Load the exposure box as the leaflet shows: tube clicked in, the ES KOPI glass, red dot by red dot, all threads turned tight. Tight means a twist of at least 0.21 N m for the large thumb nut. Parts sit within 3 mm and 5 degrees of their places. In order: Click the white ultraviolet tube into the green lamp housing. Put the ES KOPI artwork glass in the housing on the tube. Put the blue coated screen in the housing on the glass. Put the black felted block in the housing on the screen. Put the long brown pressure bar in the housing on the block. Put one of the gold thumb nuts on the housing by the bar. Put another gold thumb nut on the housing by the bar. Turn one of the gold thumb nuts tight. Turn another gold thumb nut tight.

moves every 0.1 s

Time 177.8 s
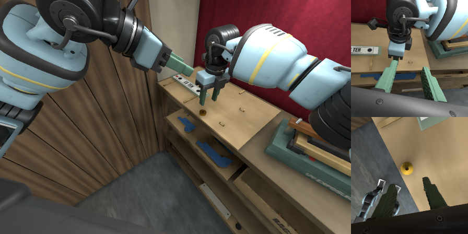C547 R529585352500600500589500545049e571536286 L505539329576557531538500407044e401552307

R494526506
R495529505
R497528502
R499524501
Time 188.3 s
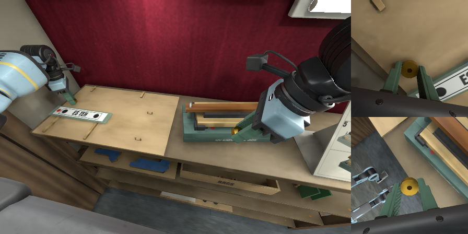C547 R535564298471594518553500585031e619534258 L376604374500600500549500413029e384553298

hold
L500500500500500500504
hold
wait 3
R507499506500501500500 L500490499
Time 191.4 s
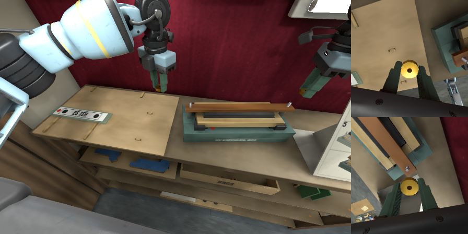C547 R600562337500600500540500592031e614529264 L487568348500600500578500437029e419530312

L548489476500494500500
L546489476500495500500
L543490477500496500500
L533492481500497499500
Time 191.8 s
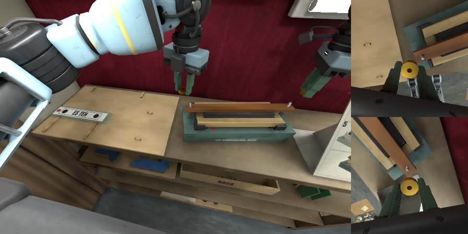C547 R600562337499600500540500592031e613529264 L507564338499600500582501443029e435527313

L522495487500497499500e517491498
L511497494e509491498
hold
hold
L500500500
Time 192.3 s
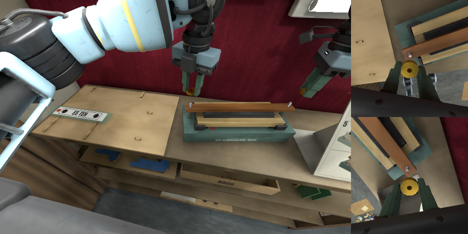C547 R600562336499600500540500592031e614529263 L511562336500600500584500445029e439524312

R499501500 L500502500
R495508502500500499500 L501510501
R490515503 L502518503499500500500
R490518503 L502520503
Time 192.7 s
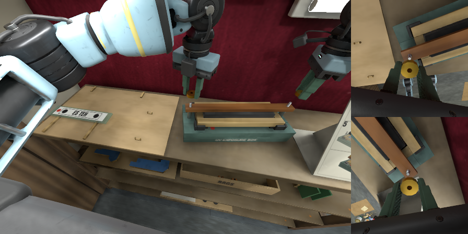C547 R598565337500600500540500592031e613530264 L511566336500600500583500445029e439526313

R494516502 L501518502
R497510500 L500510501
L500503500
hold
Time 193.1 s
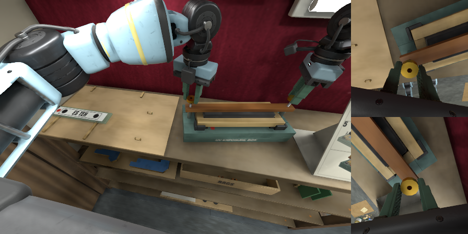C547 R596570338500600500540500592031e613532264 L512571337500600499583499445029e439528313

L500500500499500501500
hold
L500500500500500500500
hold
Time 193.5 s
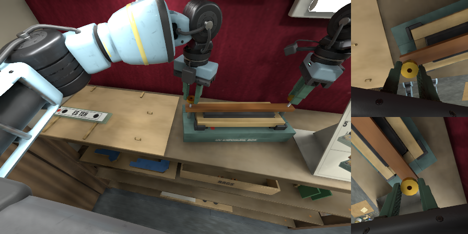C547 R596570338500600500540500592031e613532264 L512571337500600499583500445029e440528313

hold
hold
R500502500 L500502500
R500504500 L500504500
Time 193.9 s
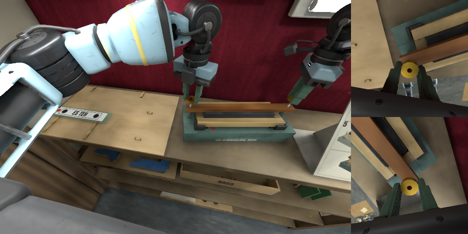C547 R596570338500600500540500592031e613532264 L512572337500600499584499445029e439529313

R500506500 L500504500
R500506500 L500504500
R500506500 L500504500
R500505500501500500500 L500504500
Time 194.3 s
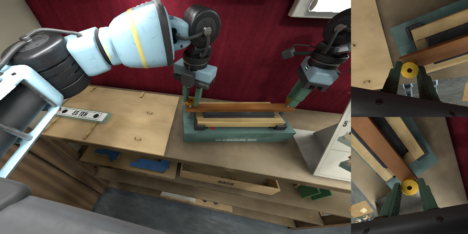C547 R597573338500600500540500592031e614534264 L512574337500600499583499445029e439530313

R500505500 L500504500
R500505500 L500505500
L500505500
L500504500
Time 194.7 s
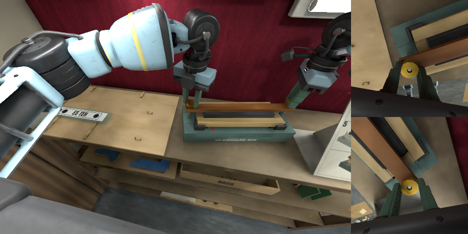C547 R597574338500600501540499592031e614535264 L512576337500600499584500445029e439531313

L500503500
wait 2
R500502500500515500500 L500503500500522500490
R500502500500531500500 L500503500500545500500
R500502500500538500500 L500503500499553500500
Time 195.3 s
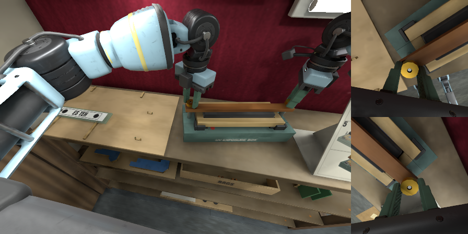C547 R597574338500600501554499584031e614535264 L512576337500600499569500428029e439531314

R500502500500538500500 L500503500499553500500
R499502500500538499500 L500503500500554500500
R499502500500538499500 L500503500499554500500
R499502500501538500500 L500503500499554500500
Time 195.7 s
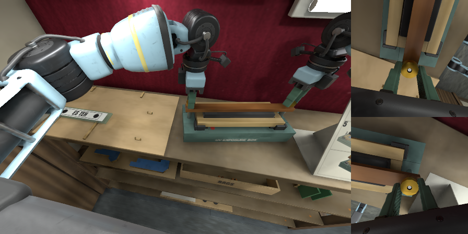C547 R597574338501600500593499536031e614535264 L511576337499600499487499401029e439532314

R500502500501538500500 L500503499499554500500
R500502500500538499500 L500503499499554500500
R500502500500538499500 L500503499499554500500
R499502500500538500500 L500503499499553500500
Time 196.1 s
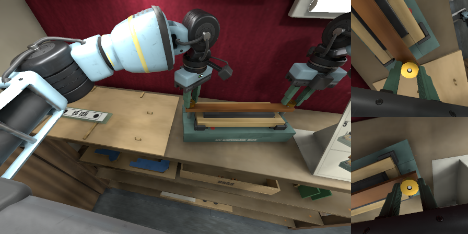C547 R597574338500600501599500487031e614535264 L511576337500600500426500433029e439533314

R500502500500539499500e500498499 L500503499499553500500
R500502500500539499500 L500503499498554500500
R500502500500538500500 L500503499498554500500
R499502500500538500500 L500503499499554500500
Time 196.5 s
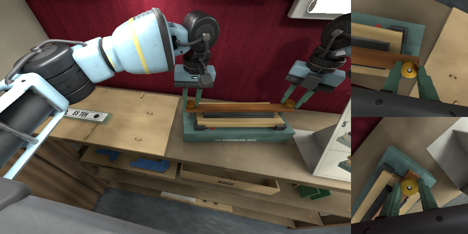C547 R597575338500600501571500430031e614535264 L512576337500600500401500516029e439534314

R499502500500538499500 L499503499499554500500
R499502500500538499500 L499503499499554500500
R499502500500535500510 L499503499499550500511
R500502500500523500509 L499503499499533501500
